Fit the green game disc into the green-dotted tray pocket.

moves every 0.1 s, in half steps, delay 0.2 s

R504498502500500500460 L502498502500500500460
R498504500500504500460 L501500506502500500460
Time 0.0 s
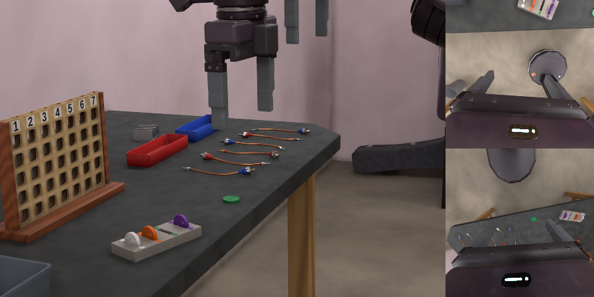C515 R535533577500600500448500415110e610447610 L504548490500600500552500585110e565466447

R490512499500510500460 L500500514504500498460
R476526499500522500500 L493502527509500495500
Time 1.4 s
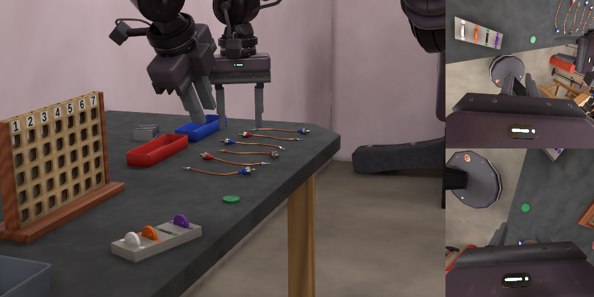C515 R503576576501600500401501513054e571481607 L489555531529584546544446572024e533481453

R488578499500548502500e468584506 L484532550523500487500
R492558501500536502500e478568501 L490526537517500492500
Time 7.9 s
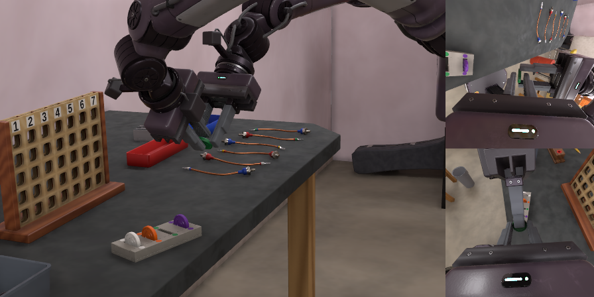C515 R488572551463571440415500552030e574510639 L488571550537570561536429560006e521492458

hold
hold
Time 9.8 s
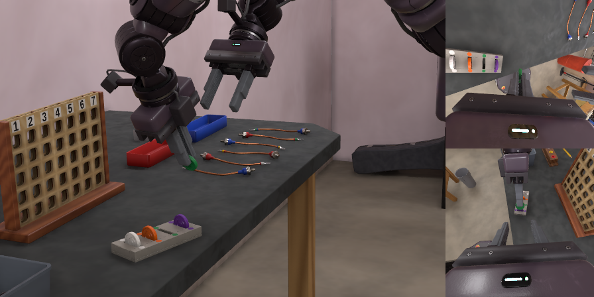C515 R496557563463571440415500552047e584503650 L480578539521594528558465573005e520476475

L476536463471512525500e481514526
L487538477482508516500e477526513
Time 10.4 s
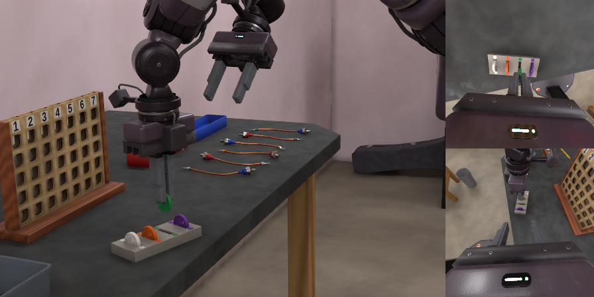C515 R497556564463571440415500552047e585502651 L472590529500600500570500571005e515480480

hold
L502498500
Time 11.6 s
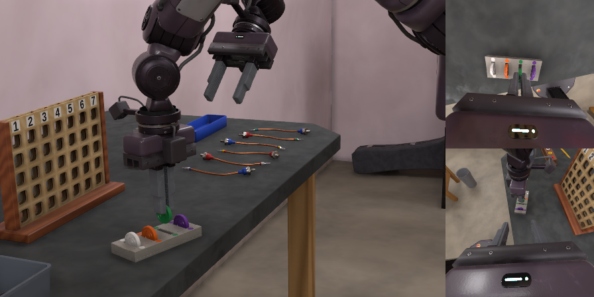C515 R497556564463571440415500552047e585502651 L472594529501600500570500572005e514481481

L502510500
L502510500
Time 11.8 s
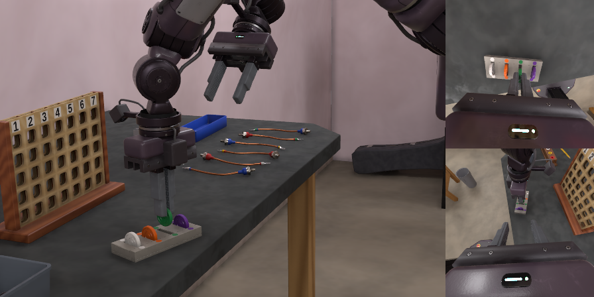C515 R497556564463571440415500552047e585502651 L472595529501600499569500572005e514482482

L502508500
L502508502
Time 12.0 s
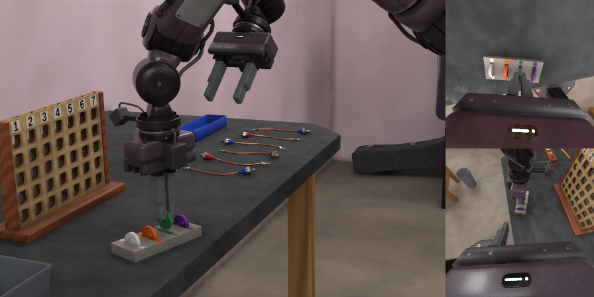C515 R497556564463571440415500552047e585502651 L472596529501600499569500572005e513483482

L504508502
L502496500
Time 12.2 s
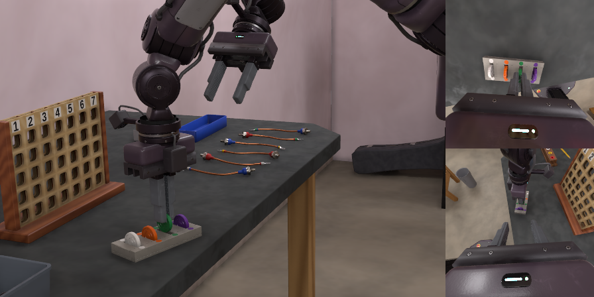C515 R497556564463571440415500552047e585502651 L472597529501600499569500572005e513483482

hold
hold
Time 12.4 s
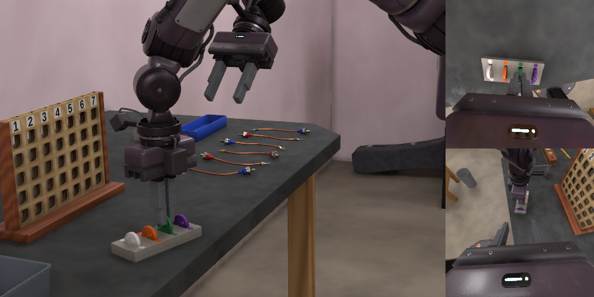C515 R497556564463571440415500552047e585502651 L472598529500600499569500572005e513483482

hold
hold
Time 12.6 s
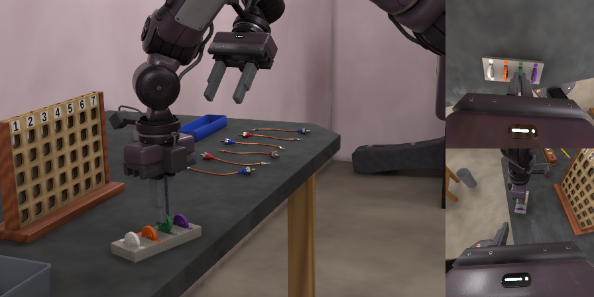C515 R497556564463571440415500552047e585502651 L472597529500600499569500572005e513483482

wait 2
L504502500
L504508502502502502500
L502510502
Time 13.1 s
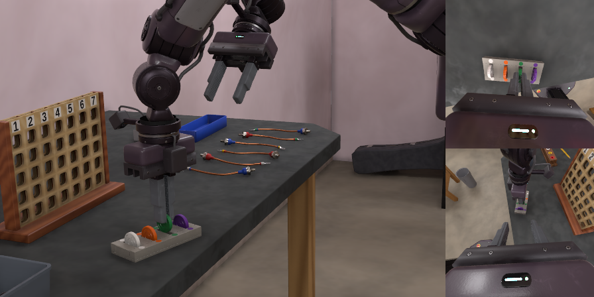C515 R497556564463571440415500552047e585502651 L472597529500600499569500572005e513483482

L502508500
L502508500
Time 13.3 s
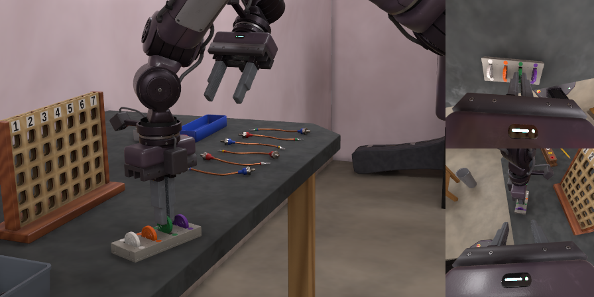C515 R497556564463571440415500552047e585502651 L472599529500600500570500571005e513484482

L504508502
L504504502
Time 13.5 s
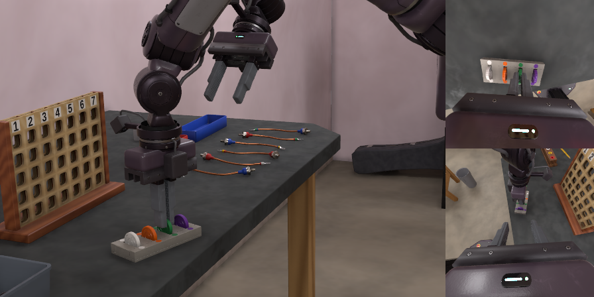C515 R497556564463571440415500552047e585502651 L472600529500600500570500571005e512484482

L502498500
hold
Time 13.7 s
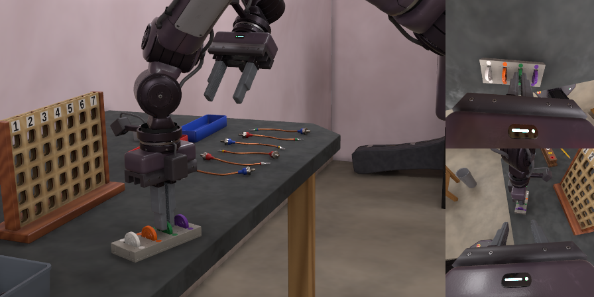C515 R497556564463571440415500552047e585502651 L472600529500600500570500572005e512484482

hold
hold
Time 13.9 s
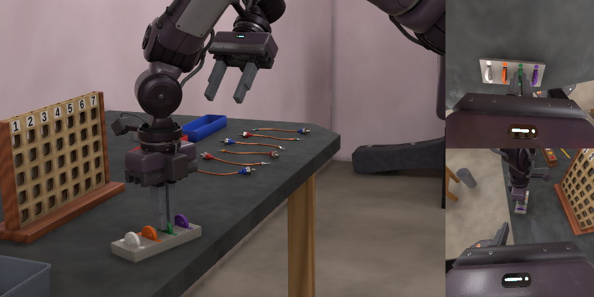C515 R497556564463571440415500552047e585502651 L472600529500600500570500571005e512484482

L504498502
hold
L504498502500500500515
hold
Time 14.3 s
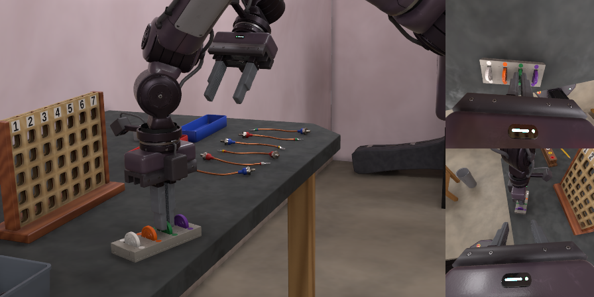C515 R497556564463571440415500552047e585502651 L472600529500600500570500571005e512484482

L502498500
hold
hold
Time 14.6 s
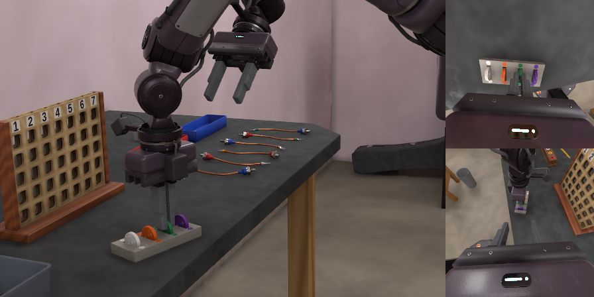C515 R497556564463571440415500552047e585502651 L472600529500600500570500571005e512484482

hold
hold
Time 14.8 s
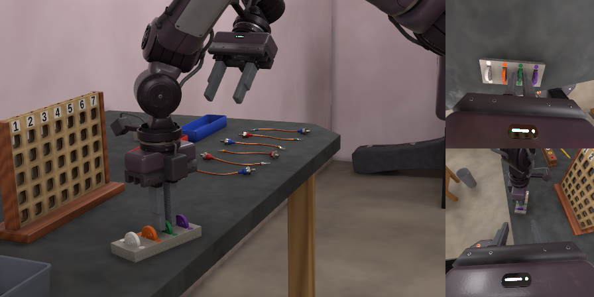C515 R497556564463571440415500552047e585502651 L472600529500600500570500571020e512484482

hold
L502494500
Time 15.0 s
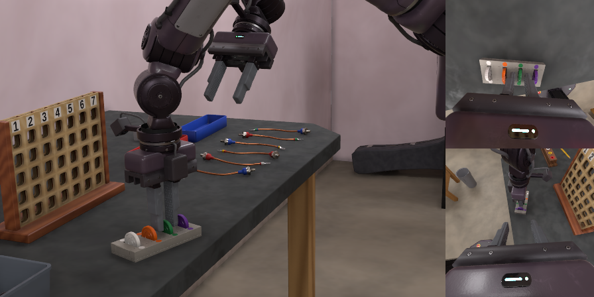C515 R497556564463571440415500552047e585502651 L472600529500600500570500571020e512484482

L504482500
L504464502
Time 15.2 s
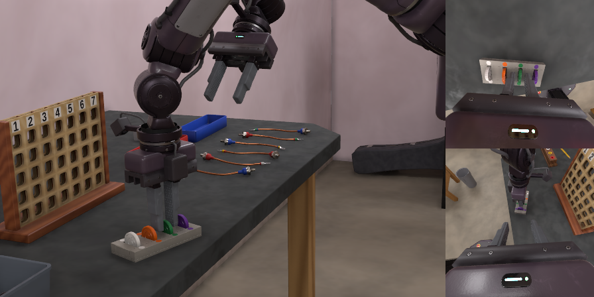C515 R497556564463571440415500552047e585502651 L472600529500600500570500571020e512484482

L502444502
L502430500
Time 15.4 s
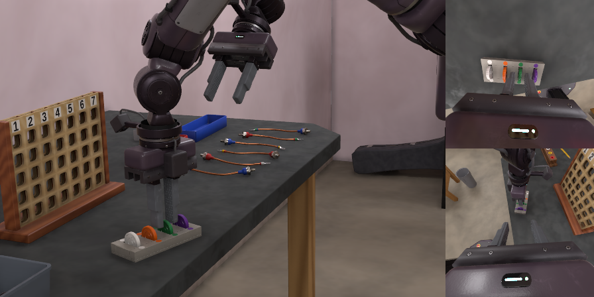C515 R497556564463571440415500552047e585502651 L472596529500600500570500571020e513483481

L504424500
L504432500e515482490
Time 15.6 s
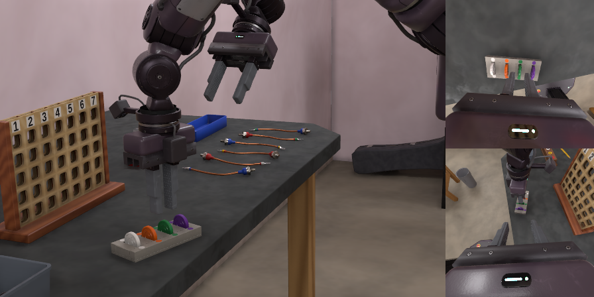C515 R497556564463571440415500552047e585502651 L472589529500600500570500572020e516479479

L502450500e505496491
L502470500e500502496
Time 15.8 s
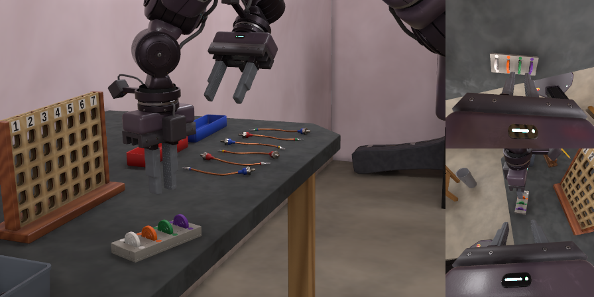C515 R497556564463571440415500552047e585502651 L472581529500600500570500571020e518477477

L502486500
L502496502
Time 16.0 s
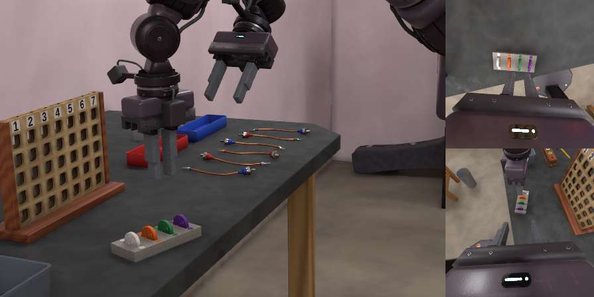C515 R497556564463571440415500552047e585502651 L472578529500600501570500571020e518477476

hold
hold
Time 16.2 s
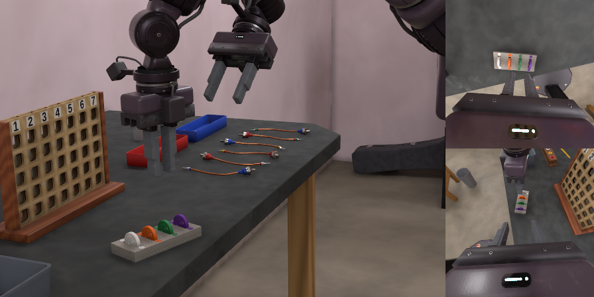C515 R497556564463571440415500552047e585502651 L472577529500600500570500571020e518477476

L504498500
hold
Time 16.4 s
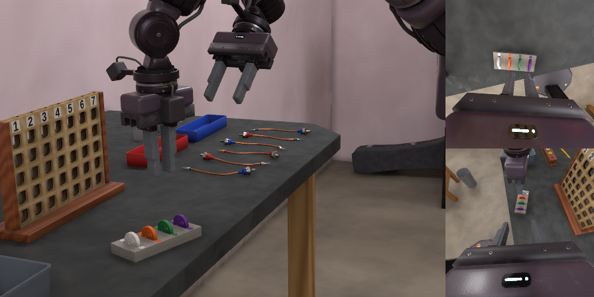C515 R497556564463571440415500552047e585502651 L472578529500600500570500571020e518477476

hold
hold
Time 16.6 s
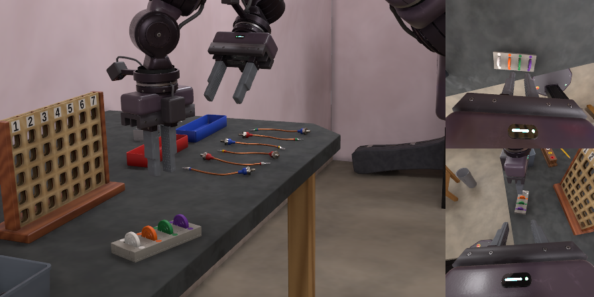C515 R497556564463571440415500552047e585502651 L472578529500600500570500571020e518477476

hold
hold
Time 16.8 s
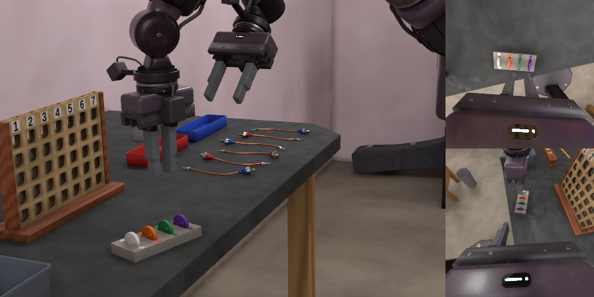C515 R497556564463571440415500552047e585502651 L472578529500600500570500571020e518477476

hold
hold
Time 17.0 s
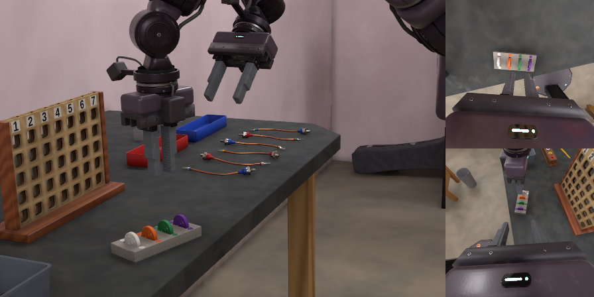C515 R497556564463571440415500552047e585502651 L472578529500600500570500571020e518477476

done
